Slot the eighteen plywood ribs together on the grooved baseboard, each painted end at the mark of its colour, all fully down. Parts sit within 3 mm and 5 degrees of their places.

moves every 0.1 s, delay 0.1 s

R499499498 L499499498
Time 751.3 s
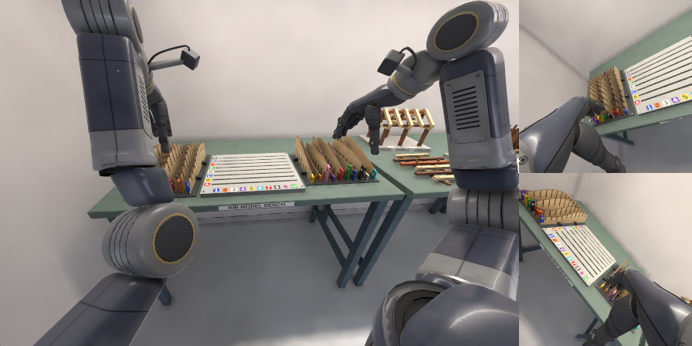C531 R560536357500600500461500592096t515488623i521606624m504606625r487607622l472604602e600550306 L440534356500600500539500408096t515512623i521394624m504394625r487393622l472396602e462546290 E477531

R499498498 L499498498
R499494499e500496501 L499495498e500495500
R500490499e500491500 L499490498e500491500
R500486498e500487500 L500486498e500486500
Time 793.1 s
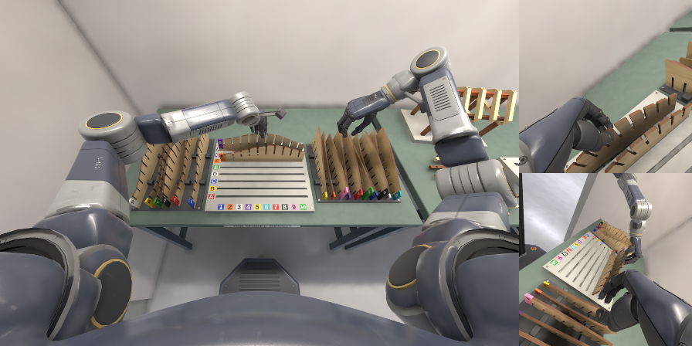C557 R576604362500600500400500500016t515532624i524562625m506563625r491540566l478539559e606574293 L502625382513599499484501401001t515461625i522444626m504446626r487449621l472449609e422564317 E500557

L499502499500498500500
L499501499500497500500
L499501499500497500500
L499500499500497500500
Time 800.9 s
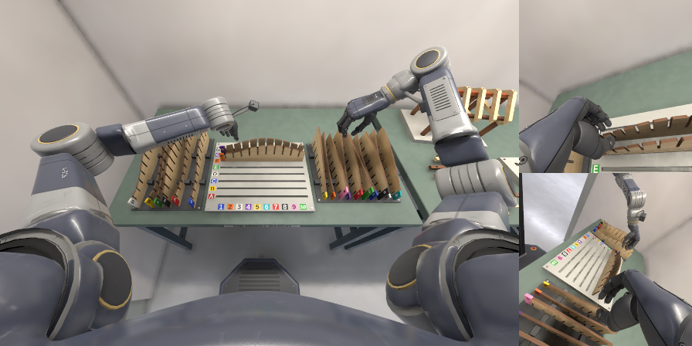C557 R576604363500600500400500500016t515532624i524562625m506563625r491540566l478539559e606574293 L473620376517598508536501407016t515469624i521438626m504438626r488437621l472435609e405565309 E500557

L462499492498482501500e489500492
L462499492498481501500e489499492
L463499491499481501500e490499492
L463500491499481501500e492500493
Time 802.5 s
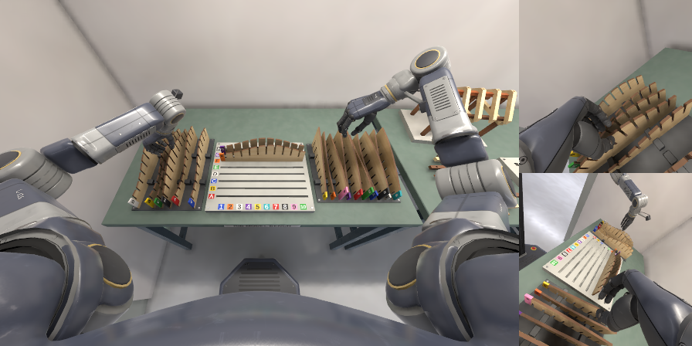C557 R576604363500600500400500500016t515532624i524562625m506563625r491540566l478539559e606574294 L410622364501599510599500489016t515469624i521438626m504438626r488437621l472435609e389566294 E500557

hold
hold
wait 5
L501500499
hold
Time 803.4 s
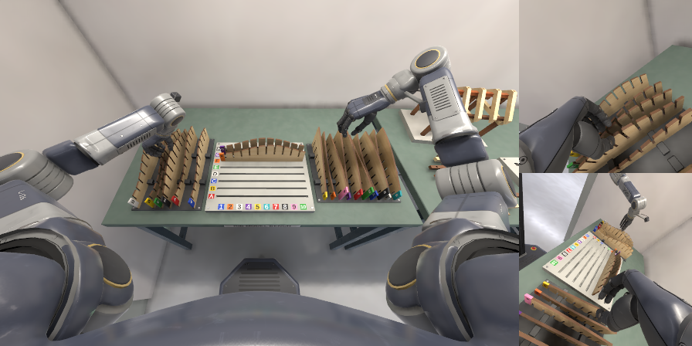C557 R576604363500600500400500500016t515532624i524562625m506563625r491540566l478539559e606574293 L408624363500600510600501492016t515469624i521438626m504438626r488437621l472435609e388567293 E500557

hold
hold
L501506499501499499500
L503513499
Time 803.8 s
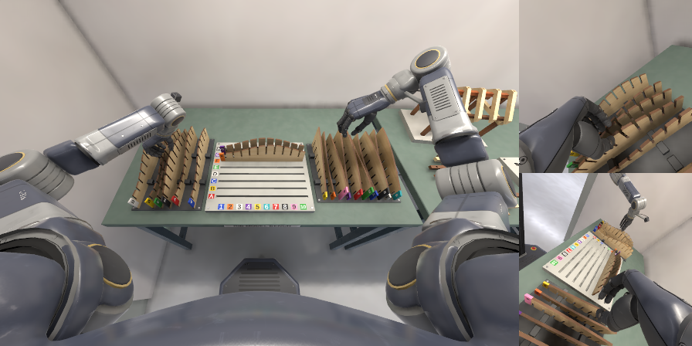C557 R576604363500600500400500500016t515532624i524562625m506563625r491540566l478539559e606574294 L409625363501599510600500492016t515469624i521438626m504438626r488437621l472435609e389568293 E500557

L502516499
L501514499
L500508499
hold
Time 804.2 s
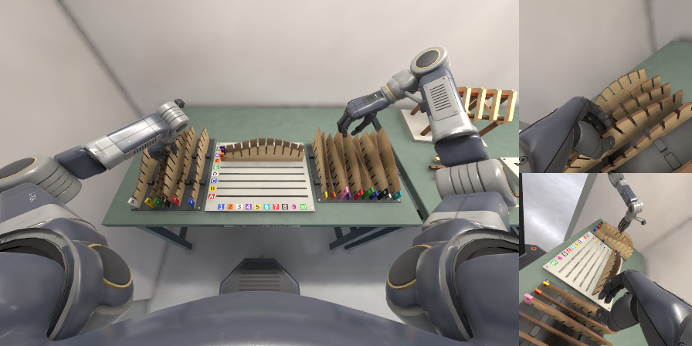C557 R576604363500600500400500500016t515532624i524562625m506563625r491540566l478539559e606574293 L409631363501599510600500492016t515469624i521438626m504438626r488437621l472435609e390571293 E500557

hold
Lt500496500i500505500m500505500r500503500l500504500
Li500506500m500506500r500504500l500505500
Lt500496501i500506500m500506500r500504500l500505500
Lt500496500i500506499m500506499r500504500l501505500
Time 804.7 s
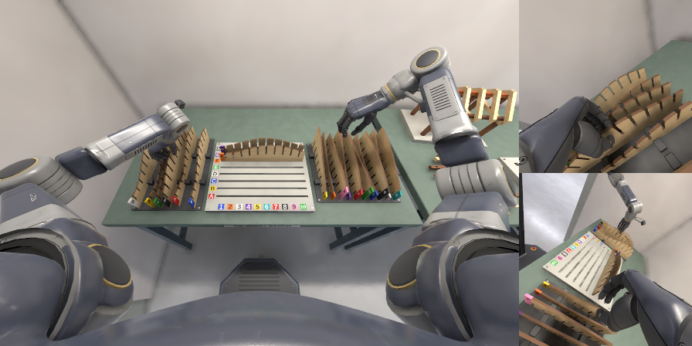C557 R576604363500600500400500500016t515532624i524562625m506563625r491540566l478539559e606574294 L409631363501599511600500492010t515466624i521441626m504442626r488440621l472438609e390572293 E500557

Lt500495500i500506500m500506500r500504500l501505500
Li500506500r500504500l500505500
Lt501492497i499503498m501501499r500507500l500506500
Lt502484494i499506496m501502497r500506500
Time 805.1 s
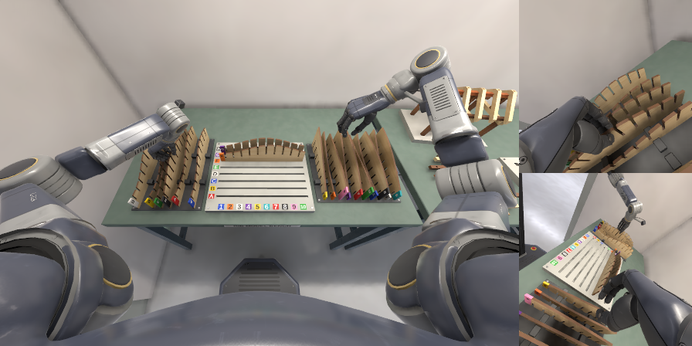C557 R576604363500600500400500500016t515532624i524562625m506563625r491540566l478539559e606574294 L409631363501599511600500492003t515465625i521446626m503447626r488445621l473445609e390572293 E500557

Lt502478491i499509495m501504497
Lt502480492m500505497r501503499
Li499511496r501504498
hold
hold
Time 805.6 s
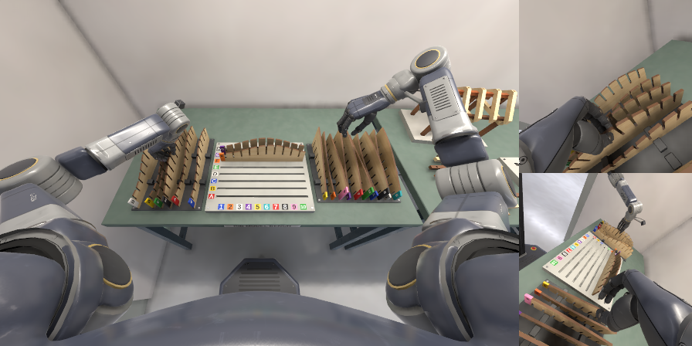C557 R576604363500600500400500500016t515532624i524562625m506563625r491540566l478539559e606574293 L409631363501599510600500492001t515462624i521446625m504446625r488448622l472449609e390572293 E500557

L500489499
L500478498e498488502
L500467498500502502500e497480503
L501458499500505504500e498477504
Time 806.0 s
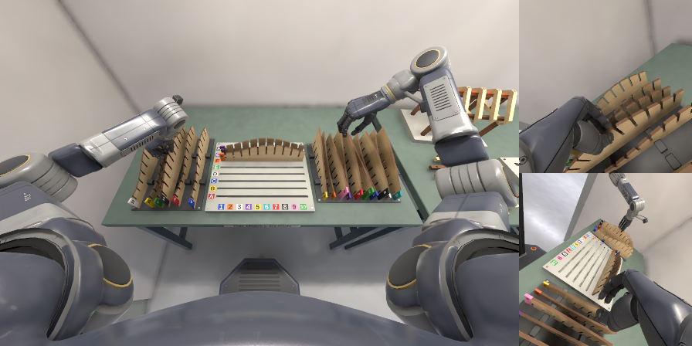C557 R576603363500600500400500500016t515532624i524562625m506563625r491540566l478539559e606574293 L409625363501599511600500492001t515462624i520446625m504447625r488448622l472449609e389569293 E500557

L501450499500504504500e498475503
L501447499500502502500e499472503
Re499498502 L502447499500502501500e501459503
L506450501500503500500e504447503
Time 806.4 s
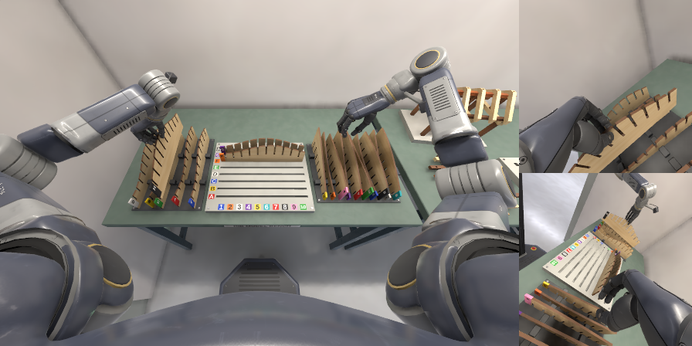C557 R576604363500600500400500500016t515532624i524562625m506563625r491540566l478539559e606574293 L410605363497599511599505487001t516461624i520445626m504447625r488450621l472449609e388559294 E500557

L519465504500509500500e509454505
L531481508499515500500t500482493i500513495r500501499e513471509
L536493510499518500500e514487512
L537498510500518500500e513497513
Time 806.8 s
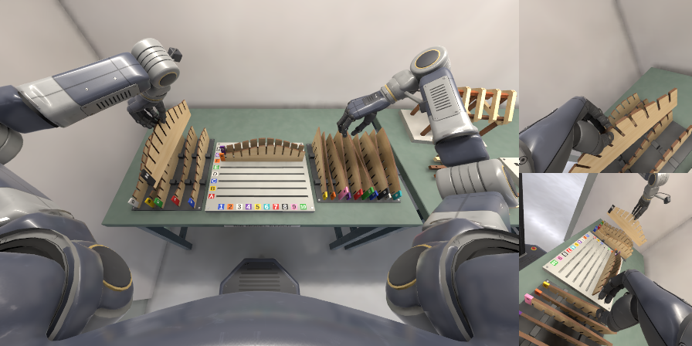C557 R576604363500600500400500500016t515532624i524562625m506563625r491540566l478539559e606573294 L419591366498599510595505471001t516461624i521445626m504447625r488449621l472449609e391540296 E500557

L537499510500518500500e513500513
L536499510500519501500
L536499510500519501500
L537499510500518500500
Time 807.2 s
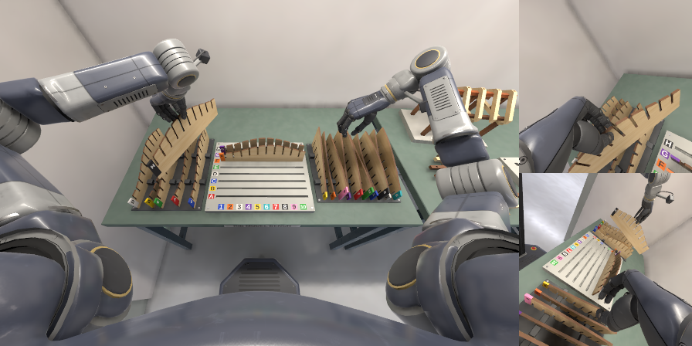C557 R576604363500600500400500500016t515532624i524562625m506563625r491540566l478539559e606573293 L435591371500599510583506445001t516462624i521445626m504447625r488449621l473449609e396539301 E500557

L537499510500518500500e514501512
L537499510499518500500e515505513
L537499510499518500500
L536499509500518500500
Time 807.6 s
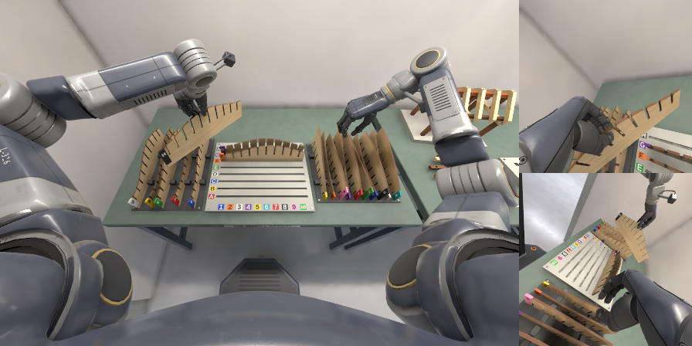C557 R576604363500600500400500500016t515532624i524562625m506563625r491540566l478539559e606574293 L452592376502600508565505425001t516462624i521445626m504447625r488449621l472449609e402540307 E500557

L536498510500518500500
L536499510500519500500e518502511
L536499510500519500500e517502510
L536498510500518501500e518503510
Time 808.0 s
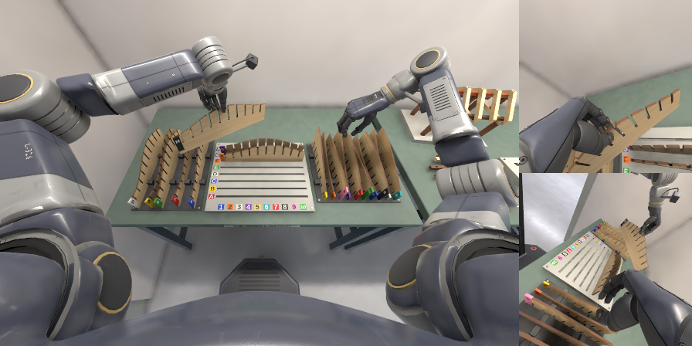C557 R576604363500600500400500500016t515532624i524562625m506563625r491540566l478539559e606573293 L468591381503600507542505409001t516462624i521445626m504447625r488449621l472449609e409542311 E500557

L537498509500518500500e519504510
L537499509500518500500e521504510
L536499510500518500500t499483493m501504498
L536499510500518500500
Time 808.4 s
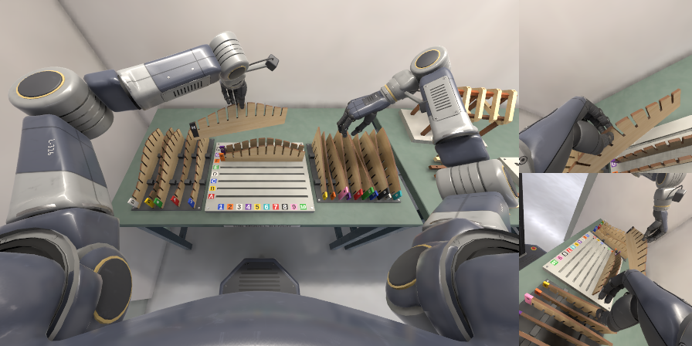C557 R576604363500600500400500500016t515532624i524562625m506563625r491540566l478539559e606573293 L485591386504600505515505401001t516462624i521445626m504447625r488449621l473449609e417543315 E500557

L535501509500518500500
L532505509501516500500
L522512506501511500500e517509506
L511517502500506500500e509509503
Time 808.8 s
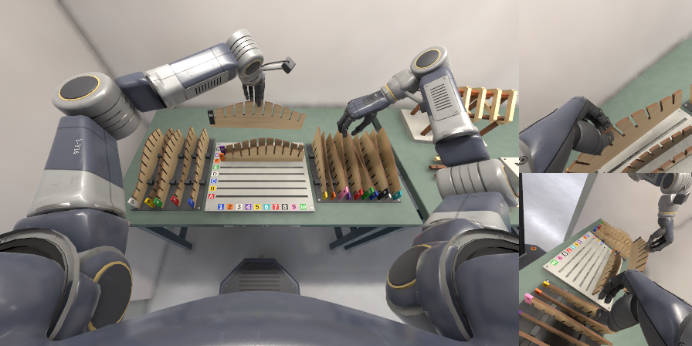C558 R576604362500600500400500500016t515532624i524562625m506563625r491540566l478539559e606573293 L500593390504600504490504401001t515462624i521445626m505447625r487449621l473449609e426547319 E500557

L503512500e502506500
hold
L499498498501500500500
hold
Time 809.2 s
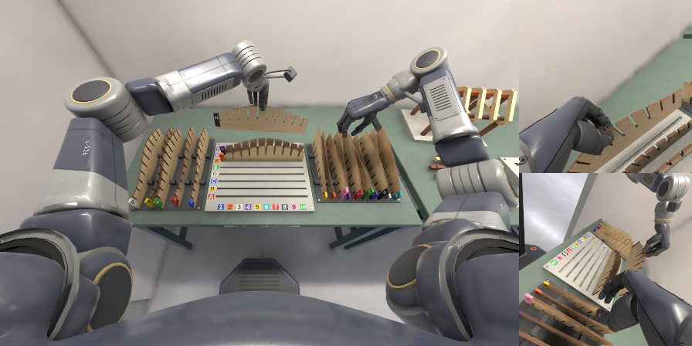C558 R576604362500600500400500500016t515532624i524562625m506563625r491540566l478539559e606574293 L502598391504600504487504401001t515462624i521446626m505447625r487449621l473449609e428549320 E500557

hold
hold
hold
hold
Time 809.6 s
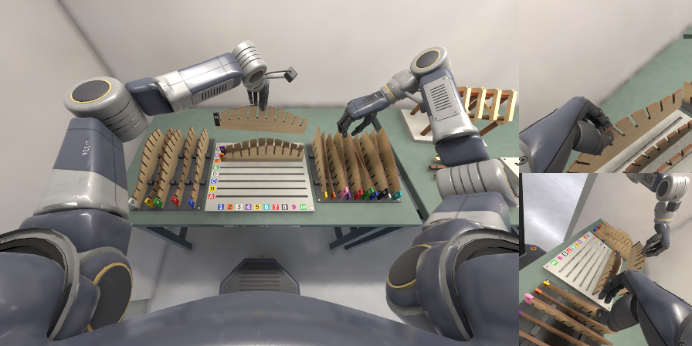C558 R576604362500600500400500500016t515532624i524562625m506563625r491540566l478539559e606573293 L502598391504600504487505401001t515462624i521446626m505447625r487449621l472449609e428549320 E500557

L497499498
hold
hold
hold
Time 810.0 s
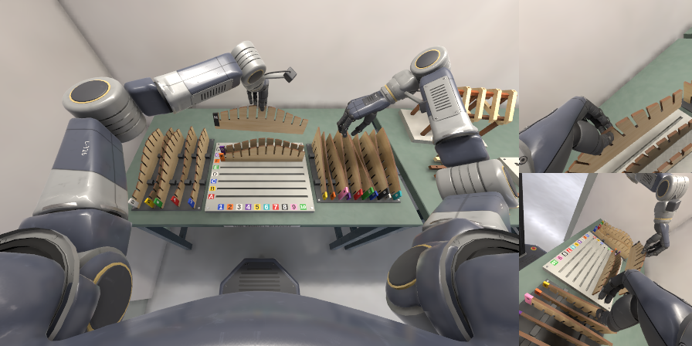C557 R576604362500600500400500500016t515532624i524562625m506563625r491540566l478539559e606573293 L501598391504600504487505401001t515462624i521446626m505447625r487449621l472449609e428549320 E500557

L499512500499501500500
L500527501498501500500
L500540500
L499545500e505522501
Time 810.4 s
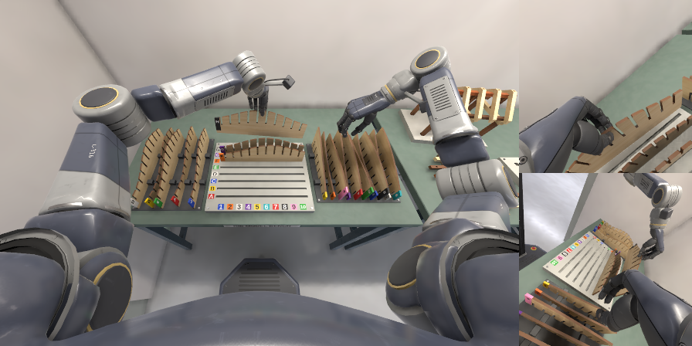C557 R576604363500600500400500500016t515532624i524562625m506563625r491540566l478539559e606574293 L502606391504600502486503401001t515462624i521446626m505447625r487449621l473449609e428553320 E500557

L499540499e504518500
L499529498e504514500
L499520498500500500500
L499513498
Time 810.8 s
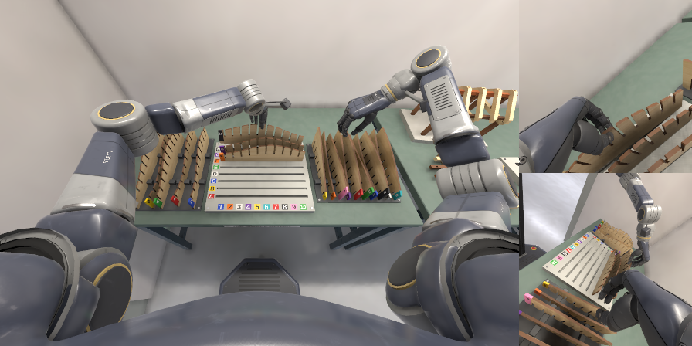C558 R576603362500600500400500500016t515532624i524562625m506563625r491540566l478539559e606573293 L502622391504600502486502401001t515462624i521446626m505447625r487449621l473449609e430560320 E500557

L498506499
L498503499500498500500
L499501499500497500500
L499501499500497500500
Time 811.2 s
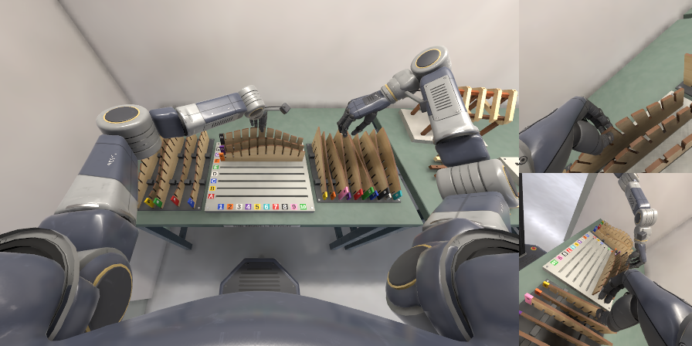C558 R576603362500600500400500500016t515532624i524562625m506563625r491540566l478539559e606573293 L502625391504600502488502401001t515462624i521446626m505447625r487448621l473449609e431563320 E500557

L499500499500497500500
L499500498500497500500
L499500498501500500500t499483494i499513494m500504499r501504498
L499500498501502500500
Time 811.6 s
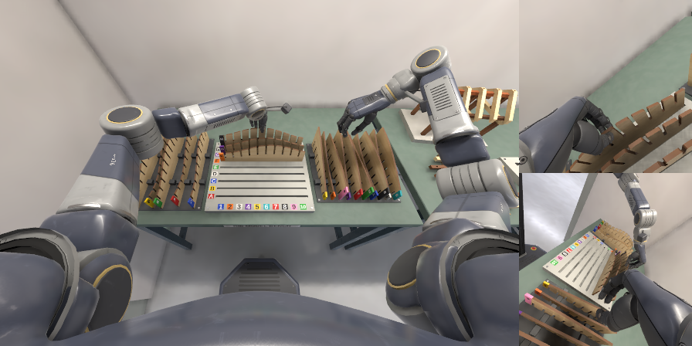C557 R576603362500600500400500500016t515532624i524562625m506563625r491540566l478539559e606573293 L502626391504600502491502400001t515462624i521446626m505447625r487448621l473449609e431563320 E500557

L499500499500502500500
L499500499
Lt500482493i498512495r500502499
hold
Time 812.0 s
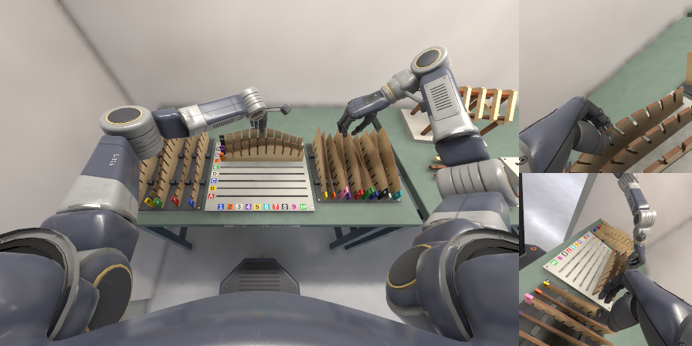C557 R576603363500600500400500500016t515532624i524562625m506563625r491540566l478539559e606573293 L502626391504600502489502401001t515462624i522446625m504447625r488449621l473449609e431563320 E500557

hold
L499501498501501500500
L500503498502501499500
L502503498
L504503498
L502504499500501499500
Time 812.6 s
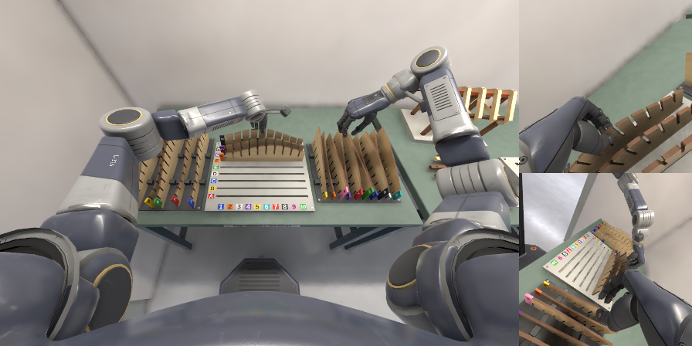C557 R576603363500600500400500500016t515532624i524562625m506563625r491540566l478539559e606573293 L502627391505600504488504401001t515462624i521446625m504447625r488449621l473449609e431564320 E500557

L499506498500501497500
L496508498500500496500
L496510498500500496500
L498507498
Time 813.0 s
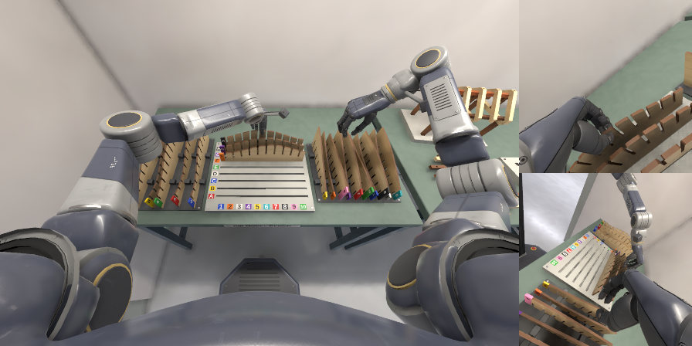C557 R576603363500600500400500500016t515532624i524562625m506563625r491540566l478539559e606573293 L502629391508600504488505401001t515462624i521446625m504447625r488449621l473449609e429566319 E500557

L499504498
L499503498
L499502499
L498502499
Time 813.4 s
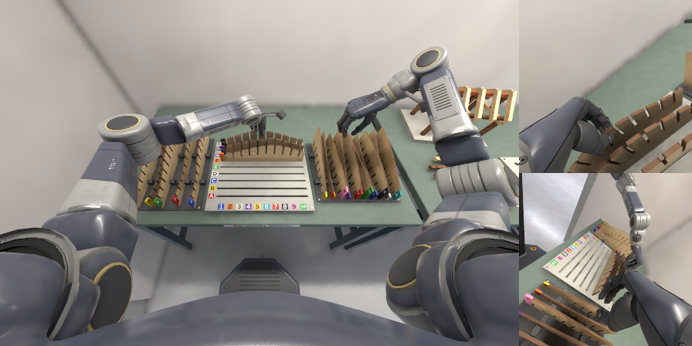C557 R576603363500600500400500500016t515532624i524562625m506563625r491540566l478539559e606573294 L501630392510599504488505401001t515462624i521446625m504447625r488449621l472449609e428567319 E500557

hold
L499502498
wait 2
L499502498
L499502497t500487496i499510496m500503498
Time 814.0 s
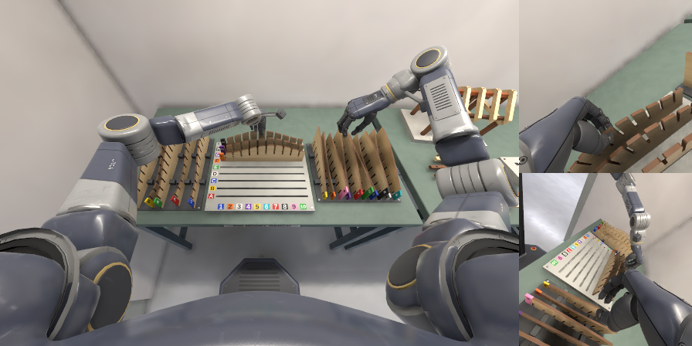C557 R576603363500600500400500500016t515532624i524562625m506563625r491540566l478539559e606573294 L501630392510599504488505401001t515462624i521446625m504447625r488449621l473449609e428567319 E500557

Lt500496499i500503499m500501500r500501500
Lt500501500i500499500m500499500r500499500l500499500
Lt500502500i500498500m500498500r500497500l500497500
Lt500503500i500497500m500496500r500496500l500496500
